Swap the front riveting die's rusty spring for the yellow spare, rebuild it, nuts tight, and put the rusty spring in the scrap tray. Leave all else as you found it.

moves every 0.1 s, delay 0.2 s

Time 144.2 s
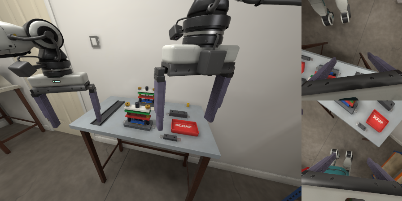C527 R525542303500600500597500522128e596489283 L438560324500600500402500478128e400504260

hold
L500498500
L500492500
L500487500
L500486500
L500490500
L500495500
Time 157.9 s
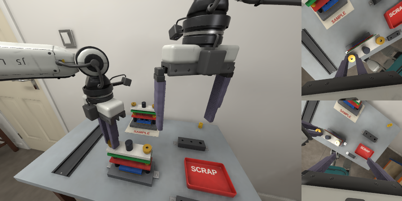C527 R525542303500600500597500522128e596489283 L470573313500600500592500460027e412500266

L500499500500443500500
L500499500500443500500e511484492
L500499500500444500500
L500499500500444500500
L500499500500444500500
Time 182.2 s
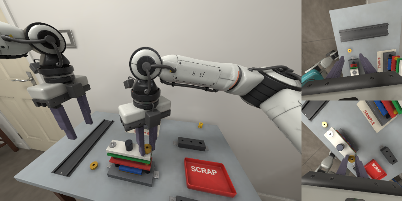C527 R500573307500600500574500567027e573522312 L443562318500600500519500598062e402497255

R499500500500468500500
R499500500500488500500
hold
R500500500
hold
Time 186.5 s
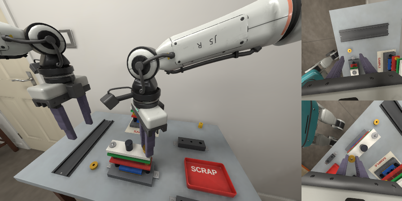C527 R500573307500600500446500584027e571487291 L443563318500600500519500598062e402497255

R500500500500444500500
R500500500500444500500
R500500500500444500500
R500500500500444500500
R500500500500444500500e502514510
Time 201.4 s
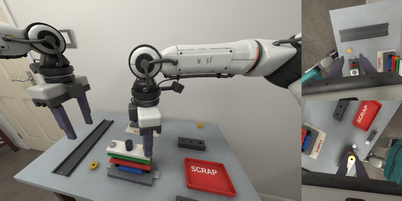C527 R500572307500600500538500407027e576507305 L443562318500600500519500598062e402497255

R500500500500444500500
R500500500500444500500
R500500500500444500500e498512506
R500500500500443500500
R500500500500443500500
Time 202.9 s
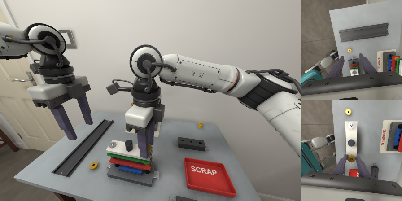C527 R500573307500600500534500594040e573523312 L443563318500600500519500598062e402497255

hold
R500500500500524500500e501492497
R500500500500548500500
R499500500500556500500
R500500499500557500500e502488496
R500500500500557500500
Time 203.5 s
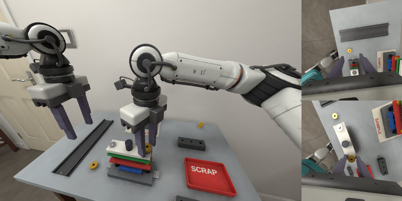C527 R500572307500600500578500562040e574519311 L443562318500600500519500598062e402497255

R500500500500557500500e502486494
R499500500500557500500
R499499500500557500500
R500500500500557501500
R500500500500557501500e503486493
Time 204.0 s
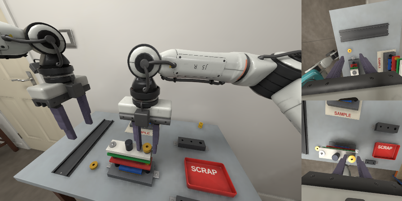C527 R500572307501600500592500461040e575512308 L443562318500600500519500598062e402497255

R500500500500557500500
R500500499500557500500
R500500500500557500500e501485492
R500500500500557500500
R500500500500557500500
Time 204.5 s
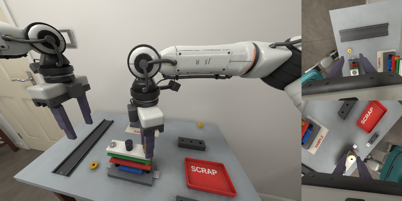C527 R500573307500600500509500400040e575504304 L443562318500600500519500598062e402497255

R500500500500557500500e499484489
R500499500500557500500
R500499500500557500500
R500500500500557500500
R500500500501557500500e495481486
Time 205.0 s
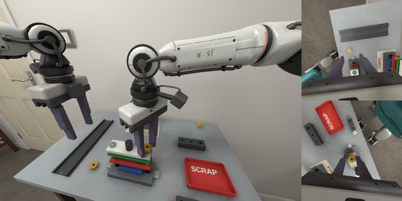C527 R500572307500600499417500444040e574496299 L443562318500600500519500598062e402497255

R500500500501556500500
R500500500500553500460
R500500500500533500500
R500500500500512500500
hold
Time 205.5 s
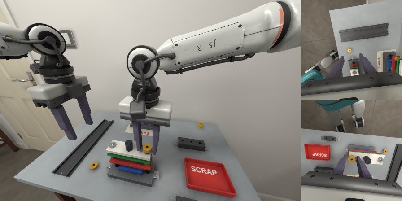C527 R500573307500600500405500533040e572488292 L443563318500600500519500598062e402497255

hold
hold
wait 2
R500500500500477500500
R500500500500454500500e505513510
R500499500500445500500
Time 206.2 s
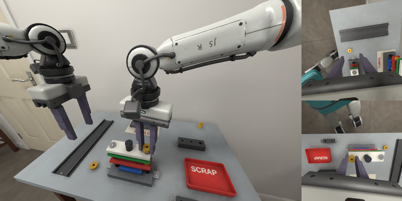C527 R500573307500600500405500530027e572489293 L443563318500600500519500598062e402497255

R500499500500445500500
R500499500500445500500
R500499500500445500500e503514511
R500499500500445500500
R500499500500445500500
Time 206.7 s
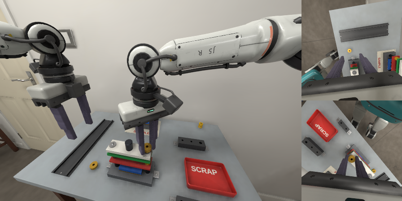C527 R500572307500600500424500435027e575498300 L443562318500600500519500598062e402497255

R500498500500445500500e501514509
R500498500500445500500
R500498500500445500500
R499498500500445500500e499511506
R499498500500445500500
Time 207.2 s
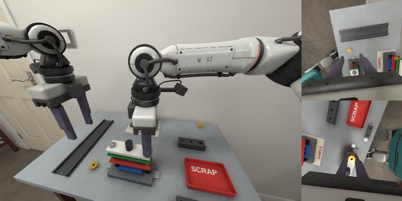C527 R500572307500600500517500402027e576506305 L443563318500600500519500598062e402497255

R499498500500445500500
R499497500500445500500
R499497500500445500500e498510505
R499497500500446500500
R499497500500445500500
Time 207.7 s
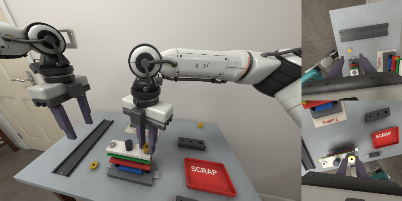C527 R500572307500600500597500474027e575513308 L443562318500600500519500598062e402497255

R499497500500445500500e498509504
R499497500500449500500
R500498500500468500500
R500500500500488500500
hold
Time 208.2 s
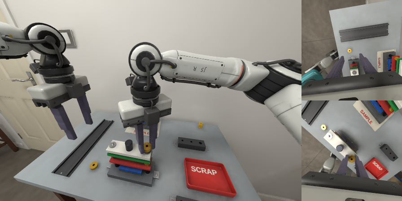C527 R500571308500600500583500556027e574518311 L443563318500600500519500598062e402497255

hold
R503494501500499500500 L512498497
R508489503500498500500 L527496495
R522495509500495500500 L544494492e523487506
R534508516500491500500 L557494489
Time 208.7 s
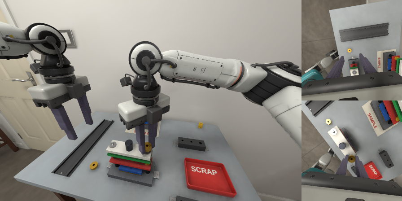C527 R501570308500600500579500561027e575518310 L447562318500600500519500598062e405496256

R540527519500488500500 L563497487
R539542518500486499500 L563501488
R531553514500485499500e532528494 L552507490
R522557510500485500500 L539514492
R512554506500487500500 L520524495
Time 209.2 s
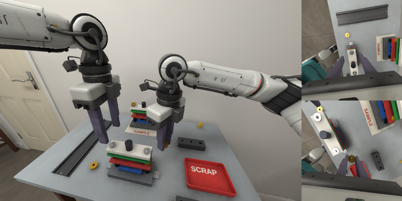C527 R519582316500600500565500576027e594530308 L477561312499600500519500598062e423490262

R506546503500490500500 L507533499
R502532501501494500500 L501538500
R500518500 L500538500
R500507500 L499529500
R500502500500500500517 L499519500501500500460
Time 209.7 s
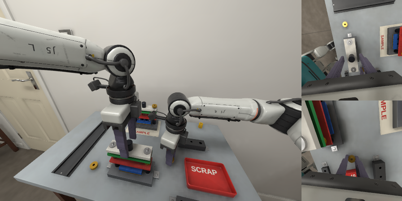C527 R524606319500600500550500587027e598540307 L485577310500600500519500598062e426494268

L500509500500500500460
L500503500500500500460
hold
hold
L500499500500500500460
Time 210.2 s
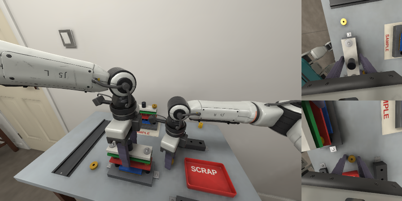C527 R524607319500600500550500587044e598541307 L485584310500600500519500598054e425496269

L500499500500500500490
L500499500500500500490
L500499500500500500490
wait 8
L500498501
hold
hold
L500488500
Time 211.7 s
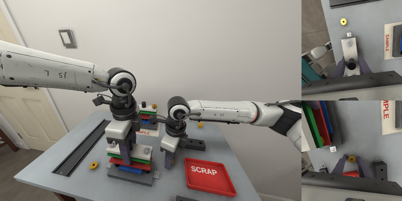C527 R524607319500600500550500587044e598541307 L485584310500600500519500598044e426496269

R500498500 L500478500
R500487500 L500469501
R499474499 L500463500
R496458499500499500500 L499461501
R492445499500498500500e489472502 L497463502
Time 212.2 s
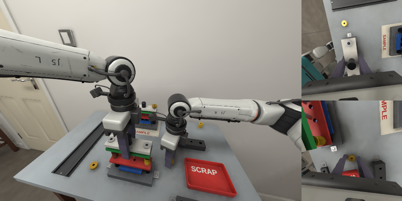C527 R524602319500600500550500587044e598538307 L485574310500600500519500598044e425493266

R485440499500497500500e480468504 L488465509
R476441497500497499500e471469506 L478467517
R464448496500497499500e460470507 L468474525
R454456495500497500500 L463481530
R445468494500496500500 L460488532
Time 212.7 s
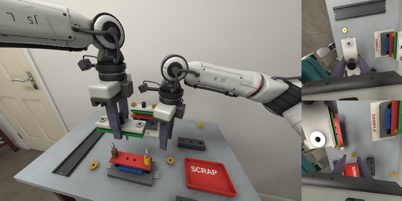C527 R510569317500600500545500589044e585522309 L474557319500600499519501598044e423491264

R440480494500496500500 L460492532
R437492494500497501500 L460496532
R438503494500497501500 L461497531
R447514495501497501500 L464499529
R460523496501498501500 L468499526
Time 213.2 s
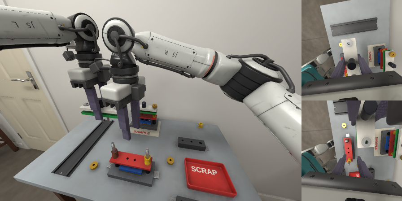C527 R481562314501600499540501592044e553515309 L454556335500600499519501598044e420498269

R478531498e484511500 L477499519
R493536500501499501500 L486498512
R500538500 L495496505
R501537500 L500495501
R500529499
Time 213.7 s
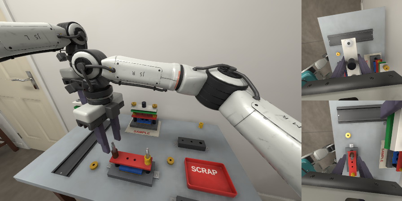C527 R470579313500600500537500593044e544522310 L443557344500600499519500598044e422503273

R500519499500500500460
R501509499500500500460
R501502500500500500460
R500499500
hold
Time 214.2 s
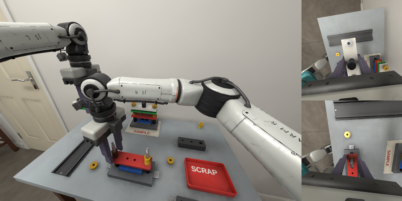C527 R470588313500600500537500593044e545527311 L443557344500600500519500598044e422503273

R500499499500500500477
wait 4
L501496498
hold
hold
hold
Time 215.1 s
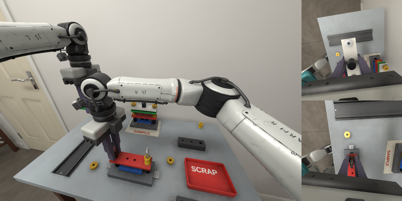C527 R470588313500600500537500593020e544527311 L443557344500600500519500598044e422503273

R500487499
R500474499
R501463499
R501459499
R502461499
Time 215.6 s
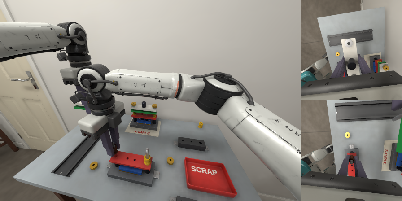C527 R470578313500600500537500593020e544522310 L443557344500600500519500598044e422503273

R506469498
R521479497
R537486496
R552494493
R561501492e560502505
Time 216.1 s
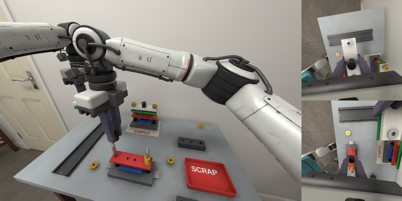C527 R478564312500600500537500593020e551516309 L443557344500600500519500598044e422503273

R565507492
R565510491
R564514491
R563516491
R562520491e561518480
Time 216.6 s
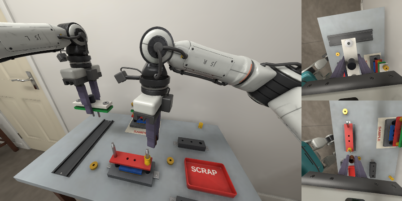C527 R512568308499600500537500593020e585521309 L443558344500600500519500598044e422503273

R561524492e560519473
R558531492
R552536493
R538538494
R523537496
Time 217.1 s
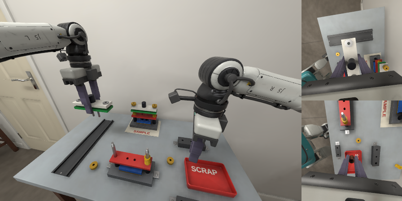C527 R543582305500600500537500593020e616533294 L443557344500600500519500598044e422503273

R510528498
R503518499
R500508500
hold
hold
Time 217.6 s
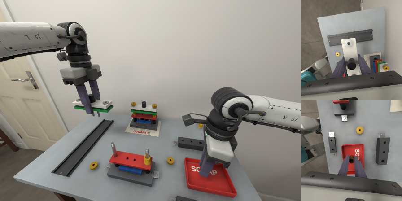C527 R549595304500600499537500593020e622539289 L443557344500600500519500598044e422503273

R500511499
R500523499
R501523500
R501516500501500501516
R500509499
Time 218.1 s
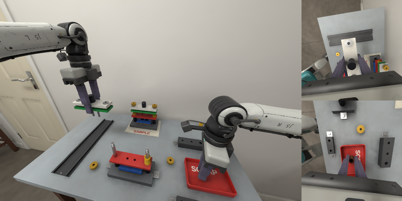C527 R549603304501600499537500593020e622542288 L443557344500600500519500598044e422503273

hold
hold
hold
hold
hold
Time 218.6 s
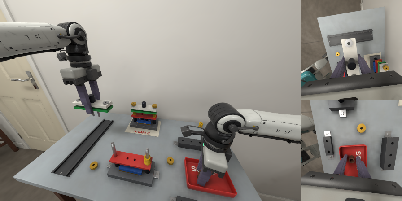C527 R549605304500600500537500593036e623543288 L443557344500600500519500598044e422503273

hold
R500487500e499491500
R501476500500501500508
R502472503500504500500
R505474510500509500500
R512477526500517500500
R519482541500524500500
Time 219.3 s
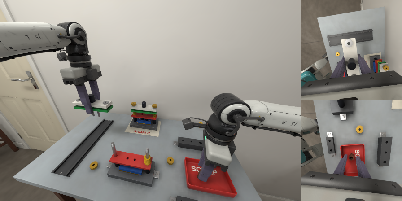C527 R550595305500600500541500591040e623538288 L443557344500600500519500598044e422503273

R524487551500529500500
R526491556500531499500
R527495558500531499500
R527498559501531499500e490497511
R527501559501532499500e487495513
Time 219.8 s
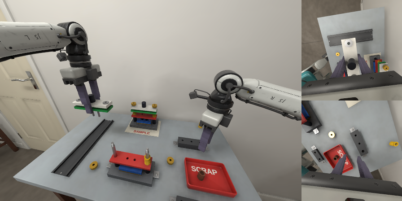C527 R562587333500600499583501556044e621537290 L443557344500600500519500598044e422503273

R527503559501532499500
R527507559501532499500
R525510556502530499500
R521515545502526499500
R515518532502520499500
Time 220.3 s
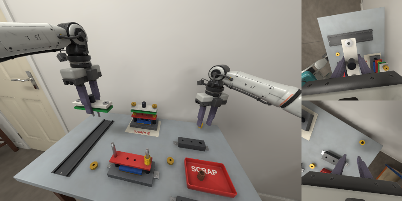C527 R575589362499600498600501506044e610536299 L443557344500600500519500598044e422503273

R508517517502511499500
R503514506502504499500
R501507501
R500502500501501500500
hold
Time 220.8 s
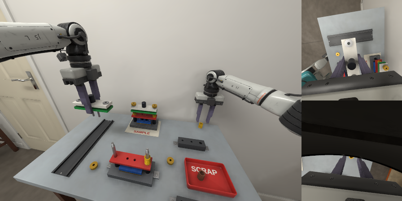C527 R580597373500600500598500481044e605539303 L443557344500600500519500598044e422503273

hold
R499508499
R498517499
R499520499
R500517499
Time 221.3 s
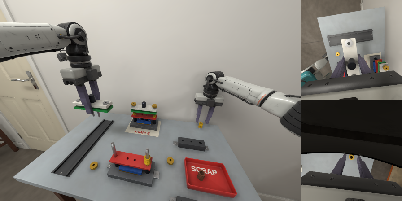C527 R580600373500600500598500480044e605540303 L443557344500600500519500598044e422503273

R501510499
hold
hold
R500499500500500500460
R500499500500500500460
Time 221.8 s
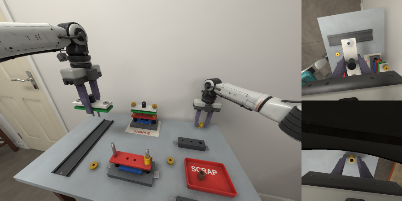C527 R580606373500600500598500480044e606542303 L443557344500600500519500598044e422503273

R500499499500499500460
hold
R500500500500500500477
R500500500
hold
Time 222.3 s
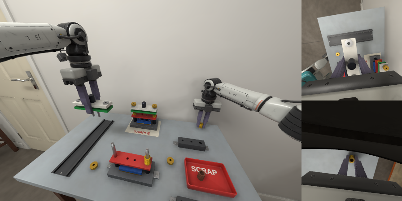C527 R580606373500600500598500481021e606542303 L443557344500600500519500598044e422503273

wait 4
R500488499
R498475498
R488463493
R477458487
R465458481
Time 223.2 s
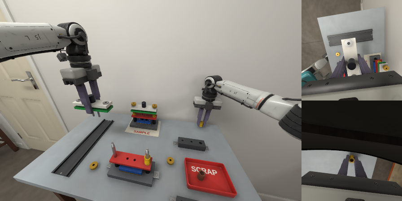C527 R579599373500600500598500480021e605539303 L443557344500600500519500598044e422503273

R456463475
R451469472
R449473472e486485506
R447477471e484480505
R446480470e481481506
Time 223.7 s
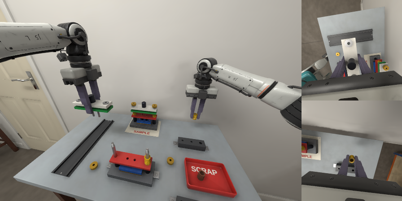C527 R557579361501600501598499481021e601531304 L443557344500600500519500598044e422503273

R445482469e478478505
R445483470e474477505
R445484470e470482506
R445486469e466486507
R445488469e463488506
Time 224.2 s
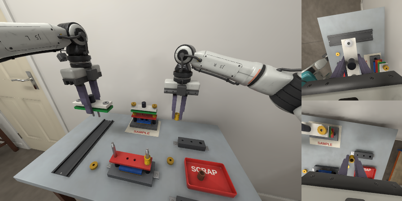C527 R527569345501600500598499480021e588520308 L443557344500600500519500598044e422503273

R444489469e460488504
R444491469
R444492470
R444494469
R445497469
